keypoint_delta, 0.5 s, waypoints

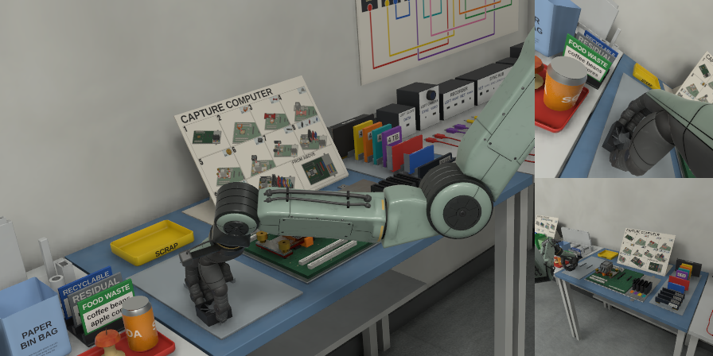R -177 664 1108, 0 100 0, -51 0 86, 44, tips 20 25 148, 31 87 150, 8 88 150, -13 49 71. Base. Camera 1493, -4 36 93, 99 11 0

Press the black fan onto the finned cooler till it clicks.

R517466526494500514508500488t503531491i498483496m500484495r500503496 B500500500
